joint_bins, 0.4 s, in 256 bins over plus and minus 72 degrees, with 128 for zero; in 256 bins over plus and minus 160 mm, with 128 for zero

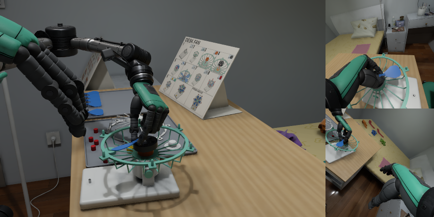R joints 105 79 -50 126 -80 90 -154, 420 -239 322, 0 0 -100, 91 42 0, 96, tips 15 -12 123, 21 106 124, 4 106 125, -13 107 122, -28 104 102. L joints 107 64 -95 107 118 -50 -4, 504 126 134, -27 -32 -91, -72 70 -3, 0, tips 16 -37 124, 16 -58 126, 7 -45 65, -10 -42 58, -22 -41 53. Torso joints 160. Base. Camera 574 -510 442, -2 94 -34, 100 2 -1

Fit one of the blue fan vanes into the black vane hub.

128 128 128 128 128 128 128 255 128 128 128 128 128 128 128 128 128 128 128 128 128 128 128 128 128 128 128 128 128 128 9 128 134 129 127 122 129 128 128 128 128 128 128 128 128 128 128 128 128 128
